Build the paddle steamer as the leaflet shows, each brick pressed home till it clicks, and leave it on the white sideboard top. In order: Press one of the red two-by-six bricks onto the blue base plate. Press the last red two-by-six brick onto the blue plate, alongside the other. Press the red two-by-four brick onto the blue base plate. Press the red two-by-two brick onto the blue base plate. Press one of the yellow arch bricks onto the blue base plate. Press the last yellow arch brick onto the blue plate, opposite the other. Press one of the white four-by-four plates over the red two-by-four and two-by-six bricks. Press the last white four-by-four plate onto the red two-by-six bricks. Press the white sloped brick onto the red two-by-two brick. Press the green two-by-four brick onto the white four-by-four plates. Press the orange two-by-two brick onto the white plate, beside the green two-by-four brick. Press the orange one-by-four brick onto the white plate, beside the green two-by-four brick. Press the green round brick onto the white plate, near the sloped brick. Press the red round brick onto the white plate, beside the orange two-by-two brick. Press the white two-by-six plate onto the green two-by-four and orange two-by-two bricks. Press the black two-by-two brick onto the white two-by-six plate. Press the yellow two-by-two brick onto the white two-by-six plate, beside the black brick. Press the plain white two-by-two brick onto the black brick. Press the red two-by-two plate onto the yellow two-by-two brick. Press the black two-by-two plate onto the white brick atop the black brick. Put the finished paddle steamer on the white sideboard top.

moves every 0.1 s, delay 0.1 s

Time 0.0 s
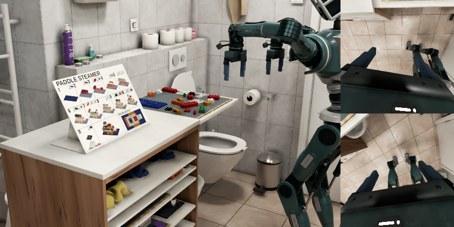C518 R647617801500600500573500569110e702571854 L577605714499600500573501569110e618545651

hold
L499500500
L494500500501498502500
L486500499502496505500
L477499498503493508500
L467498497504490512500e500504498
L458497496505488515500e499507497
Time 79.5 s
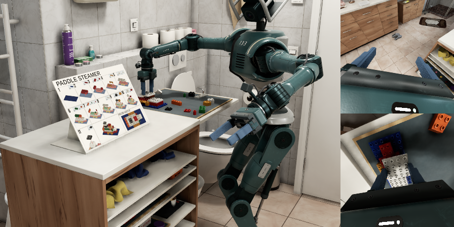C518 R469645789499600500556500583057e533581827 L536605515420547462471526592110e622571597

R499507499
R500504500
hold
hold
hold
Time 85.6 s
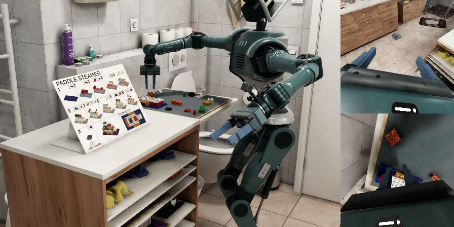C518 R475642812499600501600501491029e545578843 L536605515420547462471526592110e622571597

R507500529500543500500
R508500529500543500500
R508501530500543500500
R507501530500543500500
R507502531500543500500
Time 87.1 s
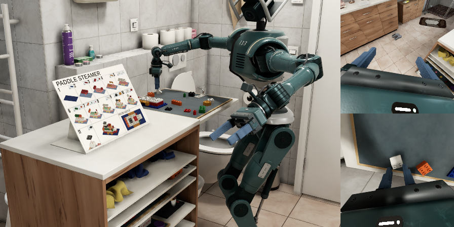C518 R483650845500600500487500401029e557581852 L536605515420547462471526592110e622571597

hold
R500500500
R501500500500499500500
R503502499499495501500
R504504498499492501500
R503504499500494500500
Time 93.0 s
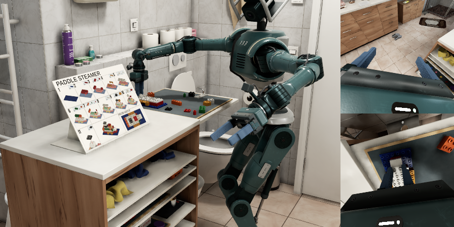C518 R460646793499600499554501584025e530582822 L536605515420547462471526592110e622571597

R500500500500500500510
R500500500500500500504
hold
hold
hold
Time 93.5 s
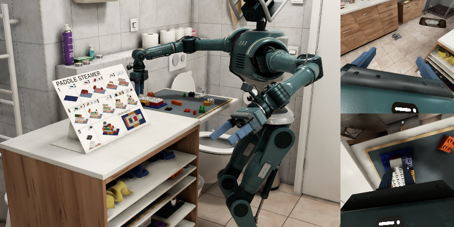C518 R460646793499600499554501584029e530582822 L536605515420547462471526592110e622571597

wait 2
R504493498500501500500
R511487494500503500500
R527487485500509500500
R544492476500514500500
R555496471500519500500
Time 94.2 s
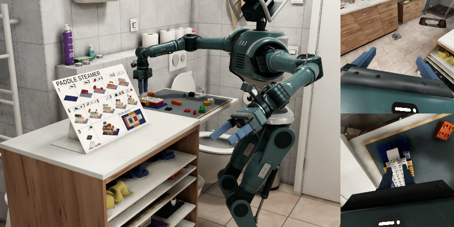C518 R471642788499600499563501577029e534579829 L536605515420547462471526592110e622571597

R559498469500522500500
R560500468500524500500
R559500468500525500500e508495511
R559501468499526499500
R559500468499527499500
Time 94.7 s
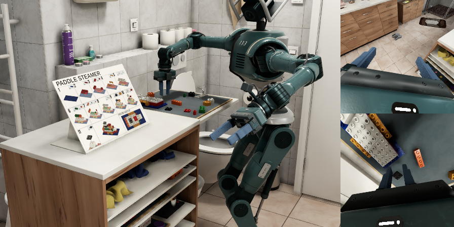C518 R501641772498600499590502544029e540577837 L536605515420547462471526592110e622571597

R560501468500527499500
R560501467500526499500
R559503468500524499500
R557505469500521499500
R548512474500518499500
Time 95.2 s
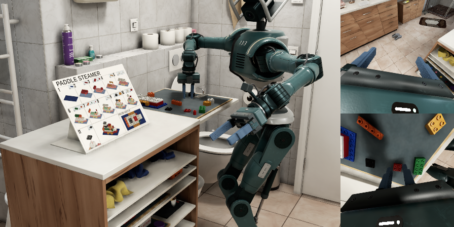C518 R532642755499600500600501502029e535580831 L536605515420547462471526592110e622571597

R537517480499514499500e488512479
R522518488499508500500
R509515495500504500500
R502509499
R500504500
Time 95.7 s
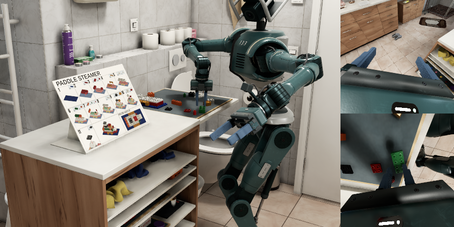C518 R543650750500600500599500487029e532585824 L536605515420547462471526592110e622571597

hold
hold
hold
R503502503
R507504505
R506505504
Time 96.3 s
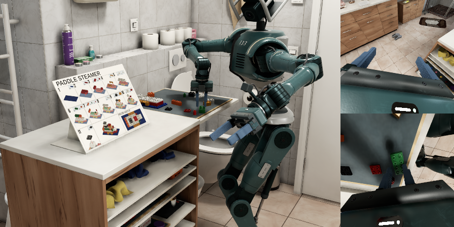C518 R544651751500600500599500487029e532585825 L536605515420547462471526592110e622571597

R502504502
R500504500
R500505500
R500504500
hold
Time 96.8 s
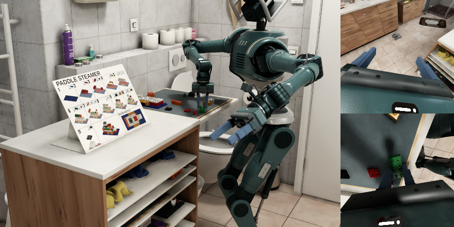C518 R545653751500600500599500487029e532587825 L536605515420547462471526592110e622571597

R500502500500500500472
hold
hold
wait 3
R499492500500499500500
R497481501500497500500
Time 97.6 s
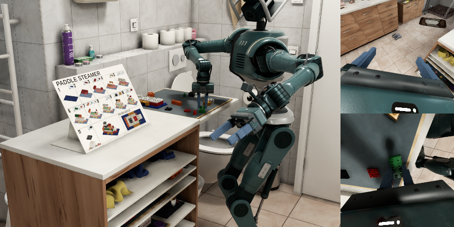C518 R545653751500600500599500488025e533586825 L536605515420547462471526592110e622571597

R485468506500491500500
R472463513500483500500
R456471521500477500500
R446484526500473500500
R442494527500471500500
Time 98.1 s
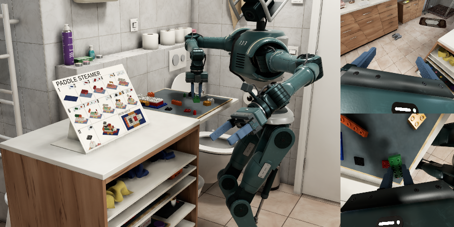C518 R531638757500600499599500514025e538577834 L536605515420547462471526592110e622571597

R442498527500469500500e508496509
R441500527500468500500e504496505
R441500528500468501500
R441501528500470501500
R443502527500473501500
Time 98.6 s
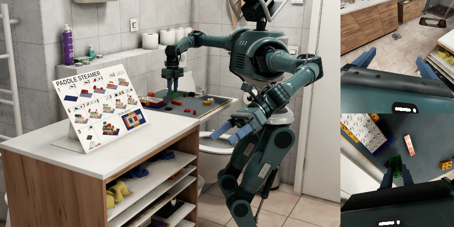C518 R500637772500600499577501564025e539576836 L536605515420547462471526592110e622571597

R449505523500478501500
R458508519501483501500
R475511511501490501500
R490512504501495501500
R498509500
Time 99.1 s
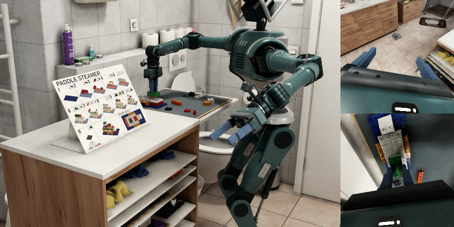C518 R479640781500600499555501584025e536578832 L536605515420547462471526592110e622571597

hold
hold
hold
hold
R500503500
R500505499
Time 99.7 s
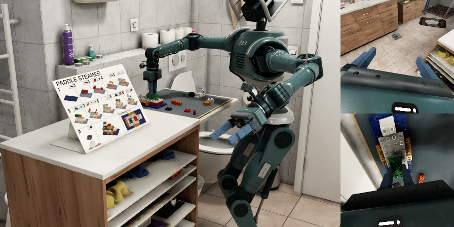C518 R479642781499600499554501584025e536579832 L536605515420547462471526592110e622571597

R500505500
R500504500
R501506500
R501509500
R501512501500500499500
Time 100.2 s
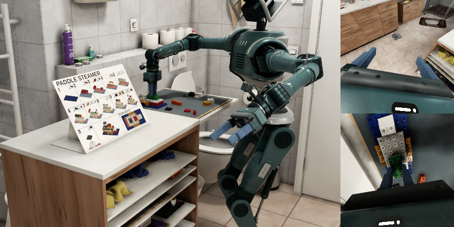C518 R479644781499600499554501584025e536580831 L536605515420547462471526592110e622571597

R501516501
R502520501500500498500
R502522501
hold
hold
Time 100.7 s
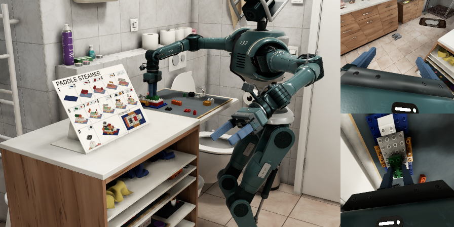C518 R479645781499600499554501584025e536580831 L537605515420547462471526592110e622571597

hold
R501511501500500499500
R500502500500500500500
R500500500
R500500500499500500510
R500500500499500500504
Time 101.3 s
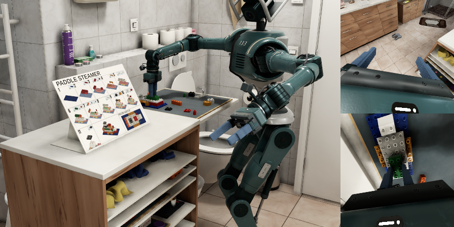C518 R479645781499600499554501584025e536580832 L536605515420547462471526592110e622571597

hold
hold
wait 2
R500493501
R500485504500502500500
R499481520500506500500
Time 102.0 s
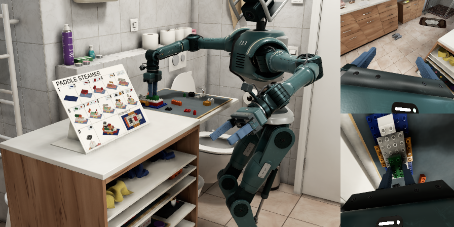C518 R479643781499600498554502584029e536579832 L536605515420547462471526592110e622571597

R498484537500511500500e513490518
R497490550500515499500
R496495554500517499500
R497500555500519499500
R497503555501519500500
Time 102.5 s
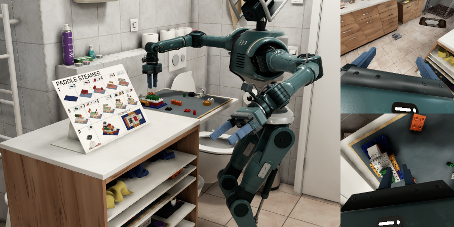C518 R478637803500600498572501569029e545576842 L536605515420547462471526592110e622571597

R497509553501518500500
R497515549501517500500
R498523538501514499500
R499528524501510499500
R499524511500506500500
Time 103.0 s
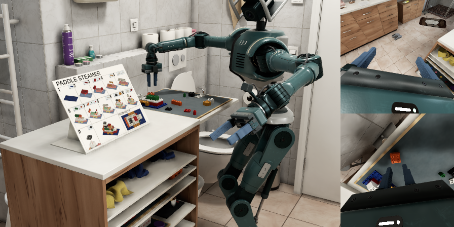C518 R476644827501600499589500545029e549580846 L536605515420547462471526592110e622571597

R500515503
R500507500
hold
hold
R500500499
